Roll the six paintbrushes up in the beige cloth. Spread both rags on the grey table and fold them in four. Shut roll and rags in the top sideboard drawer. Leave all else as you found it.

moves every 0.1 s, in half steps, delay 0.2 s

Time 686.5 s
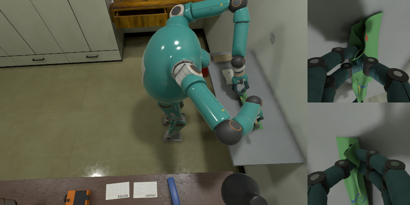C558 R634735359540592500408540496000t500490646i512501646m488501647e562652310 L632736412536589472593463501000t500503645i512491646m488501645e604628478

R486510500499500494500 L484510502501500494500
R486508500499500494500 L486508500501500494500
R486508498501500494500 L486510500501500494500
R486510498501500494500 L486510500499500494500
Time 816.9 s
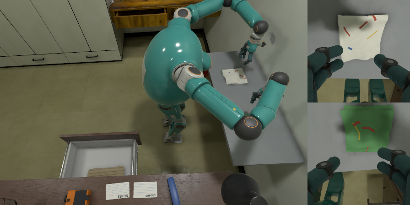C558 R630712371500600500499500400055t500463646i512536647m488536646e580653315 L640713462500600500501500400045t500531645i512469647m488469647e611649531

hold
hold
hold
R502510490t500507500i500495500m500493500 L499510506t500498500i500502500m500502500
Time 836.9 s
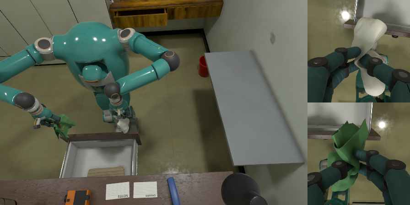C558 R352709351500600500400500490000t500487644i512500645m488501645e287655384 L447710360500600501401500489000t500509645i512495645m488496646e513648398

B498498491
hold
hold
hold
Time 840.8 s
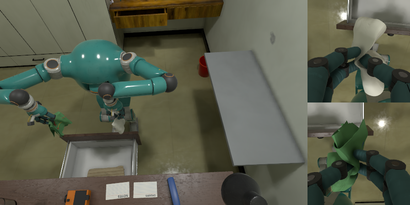C558 R347708355500600499400500495000t500487644i512500645m488501645e281676380 L441710359500600500400500493000t500509645i512495645m488496646e510669383

R500500498e511528487 L500500500e493526491
Re509524489 Le493522493
Re507518491 Le493516495
L500502500
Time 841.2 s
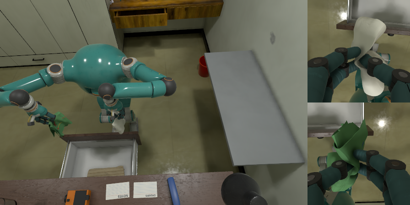C558 R346709354500600500400500495000t500487644i512500645m488501645e283682378 L442710359500600500400500493000t500509645i512495645m488496646e509675382

R500502500e502504498 Le496510496
R500504500
hold
hold
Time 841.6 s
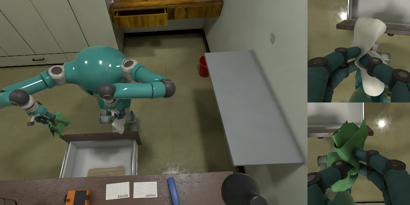C558 R347709354500600500400500495000t500487644i512500645m488501645e284685377 L442710359500600501400500493000t500509645i512495645m488496646e509678381

hold
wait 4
L498502500
R494502499 L491504493e492492497
R486502497e489494513 L482508486500502498500e488482497
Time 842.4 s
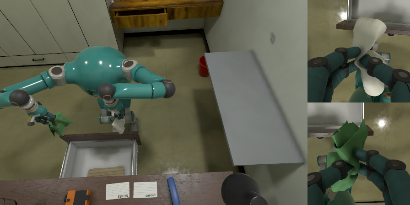C558 R346709354500600500400500495000t500487644i512500645m488501645e284685377 L442710359500600501400500493000t500509645i512495645m488496646e508678381

R481502496e486490520 L478508482e485480495
R481502496e486490520 L478508482e483484494
R481504496e486492520 L478510482e483492490
R481504496e486492520 L476512480
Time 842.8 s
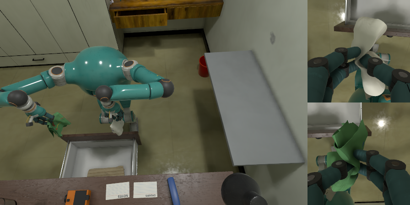C558 R344709354500600500400500495000t500487644i512500645m488501645e282684379 L438711357501600501400501494000t500509645i512495645m488496646e506675380

R479502496e486494520 L476510480
R479504496500502500500e490494517 L476510480500502502500
R479504496e488498517 L476510480
R479502494 L476512478
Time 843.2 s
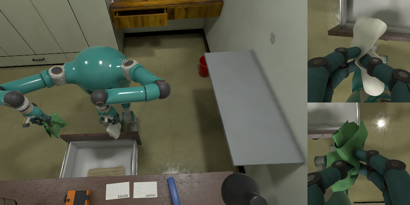C558 R340710353500600500400500495000t500487644i512500645m488501645e279682383 L433714353501600500400501494000t500509645i512495645m488496646e501674377

R479502494 L474512479
R479504496 L474512479
R478504496 L474512479498502500500
R477504494 L474512479
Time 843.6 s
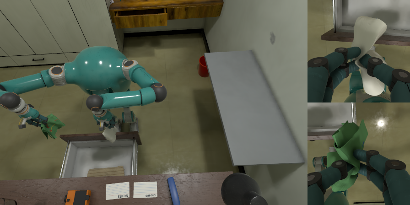C558 R335710352500600500400500496000t500487644i512500645m488501645e276682387 L428716348501600501400501495000t500509645i512495645m488496646e496676373

R477504494 L472512477
R477502494 L472512477
R477502494500502500500 L472512477
R476504496 L472512477
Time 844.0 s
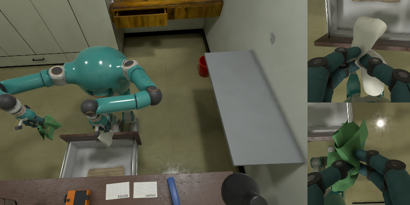C558 R330711351500600500400500495000t500487644i512500645m488501645e274683390 L422719343501600500400501496000t500509645i512495645m488496646e490677369

R478504496 L472514479
R479504496 L472516481500502500500
R481504496 L470518483
R483504496 L469522487
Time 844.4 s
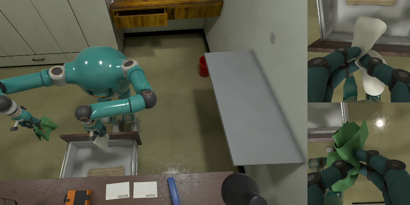C558 R325712350500600500400500496000t500487644i512500645m488501645e272683393 L416722338501600500400501496000t500509645i512495645m488496646e484678365

R485504495 L469524491
R486504497 L469524493
R488502497 L469526493
R488502497 L469528493
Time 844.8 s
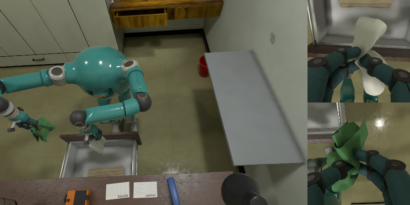C558 R321713349500600500400500496000t500487644i512500645m488501645e271683395 L409726335501600500400501497000t500509645i512495645m488496646e477681363

R488504497 L469526493
R488506497 L469526495
R486504497 L467526493
R486504497 L467526493500500502500
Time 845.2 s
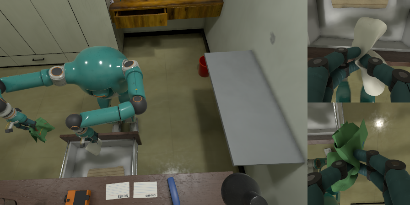C558 R319713348500600500400500496000t500487644i512500645m488501645e270683397 L402732334501600500400501497000t500509645i512495645m488496646e471683360

R488504497 L469526493
R488504497 L469528493
R488504497 L469526493
R486504497 L469526495
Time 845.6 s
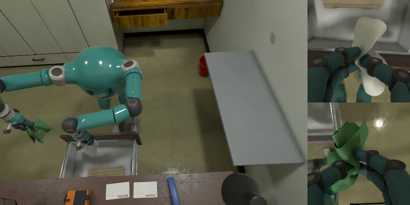C558 R316714348500600500400500496000t500487644i512500645m488501645e269683399 L395738332501600500400501497000t500509645i512495645m488496646e465687359

R486504497 L469526493
R488504497 L469526493e468506497
R492502497 L471528495
R494502497 L476528496
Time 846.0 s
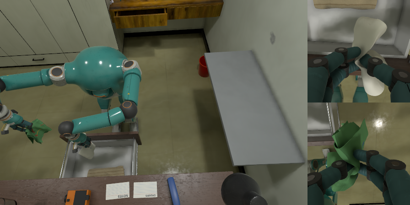C558 R313715347500600500400500496000t500487644i512500645m488501645e268683401 L389744331501600500400501497000t500509645i512495645m488496646e458690358

R496502498 L480532498
R498502500 L482534498
L484536498
R500502500 L484536500
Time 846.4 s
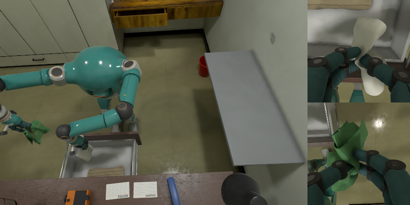C558 R311716346500600500400500496000t500487644i512500645m488501645e268683402 L383750330501600500400501497000t500509645i512495645m488496646e453692357

L486534499
L486534499
L486534499
R500502500 L486532499
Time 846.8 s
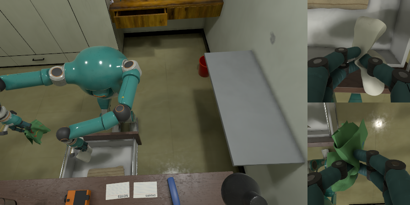C558 R311716346500600500400500496000t500487644i512500645m488501645e268683402 L380758330501600500400501497000t500509645i512495645m488496646e449697357

L486532499
L488532499500498500500
L488532499
R500502500 L488530499
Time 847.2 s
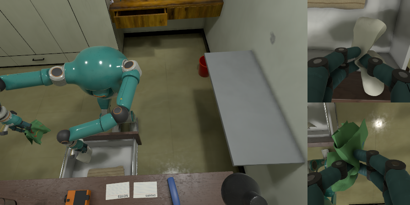C558 R311716346500600500400500496000t500487644i512500645m488501645e268683402 L377765330501600499400501497000t500509645i512495645m488496646e446701357

L486530499
L486528499
L488528499
L490528499
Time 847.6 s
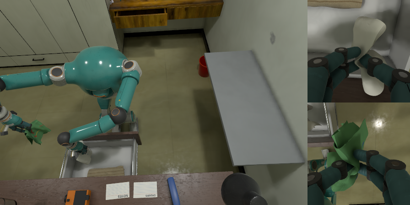C558 R311717346500600500400500496000t500487644i512500645m488501645e268684402 L374772329501600500400501496000t500509645i512495645m488496646e442705358

R500502500 L490526499
L490524499
R500500500502500500500 L494516499
R500500500
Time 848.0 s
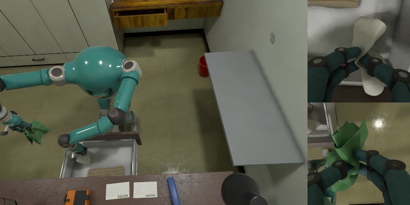C558 R311717346500600500400500496000t500487644i512500645m488501645e268684402 L371778329501600499400501496000t500509645i512495645m488496646e439708358

R500500500
hold
hold
hold
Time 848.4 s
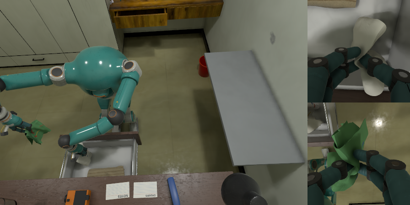C558 R311717346500600501400500496000t500487644i512500645m488501645e268684402 L371780329501600499400501496000t500509645i512495645m488496646e438710359

L498498500
R498500502
hold
hold
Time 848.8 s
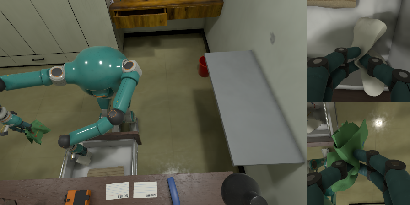C558 R311717346500600501400500496000t500487644i512500645m488501645e268684402 L370780329501600499400501496000t500509645i512495645m488496646e438709359

hold
hold
hold
hold
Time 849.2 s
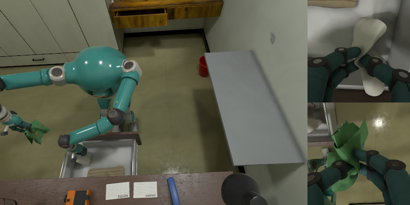C558 R311717347500600500400500496000t500487644i512500645m488501645e268684402 L370780329501600499400501496000t500509645i512495645m488496646e438709359

hold
hold
hold
hold
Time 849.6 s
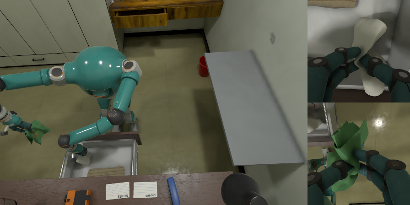C558 R311717347500600500400500496000t500487644i512500645m488501645e268684402 L370780329501600499400501496000t500509645i512495645m488496646e438709359

L498506500502500500500
L498512500
L498514500
L498514498500500502500
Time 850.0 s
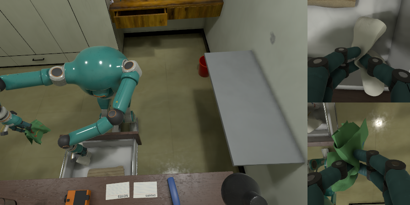C558 R311717347500600500400500496000t500487644i512500645m488501645e268684402 L370781329501600500400501496000t500509645i512495645m488496646e438710359

L500514498
L502514500
L504514500
L508512499
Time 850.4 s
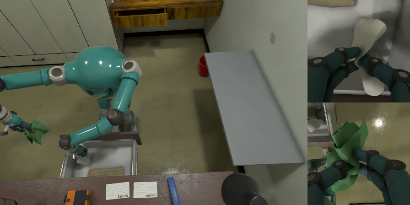C558 R311717347500600500400500496000t500487644i512500645m488501645e268684402 L370784329500600500400500496000t500509645i512495645m488496646e437712359

L510510499
L512510501
L514512501
L514510501
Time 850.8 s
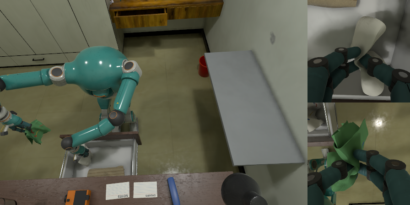C558 R311717347500600500400500496000t500487644i512500645m488501645e268684402 L371786329500600500400500496000t500509645i512495645m488496646e438713359

L514508501
L516506500
L518506500
L518506500
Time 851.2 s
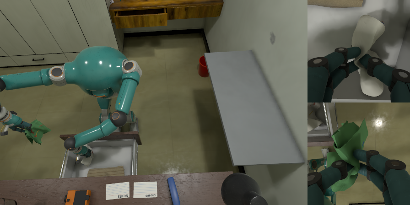C558 R311717347500600500400500496000t500487644i512500645m488501645e268684402 L375789329500600500400500496000t500509645i512495645m488496646e442714358

L518506500
L516506500
L518506500
L518506502
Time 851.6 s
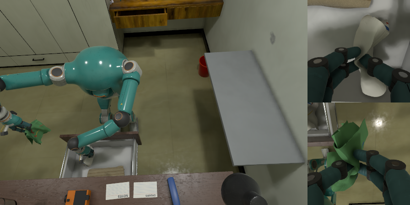C558 R311717347500600500400500496000t500487644i512500645m488501645e268684402 L379790329500600500400500496000t500509645i512495645m488496646e446715358

L518506502
L518506500
L518506500500500502500
L520506500
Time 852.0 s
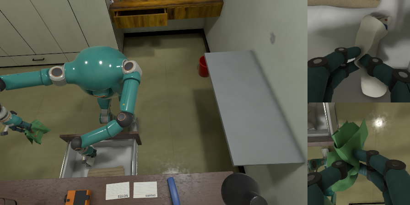C558 R311717347500600500400500496000t500487644i512500645m488501645e268684402 L383791329500600500400500496000t500509645i512495645m488496646e450715357

L520506500500500502500
L520506502
L520506500500500502500
L518506500
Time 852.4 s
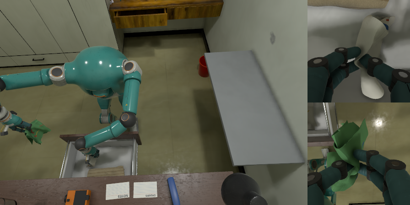C558 R311717347500600500400500496000t500487644i512500645m488501645e268684402 L387793330498600501400498496000t500509645i512495645m488496646e454716357

L520506500500500502500
L520506502500500502500
L520506500500500504500
L520506500
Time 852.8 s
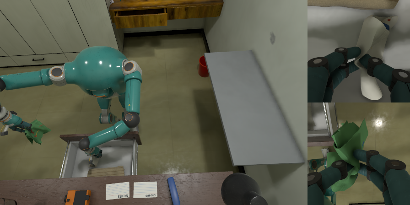C558 R311717347500600500400500496000t500487644i512500645m488501645e268684402 L391794330497600501400497496000t500509645i512495645m488496646e459716357

L520506500498500502500
L520506502498500502500
L520508502500500504500
L520508500500500504500
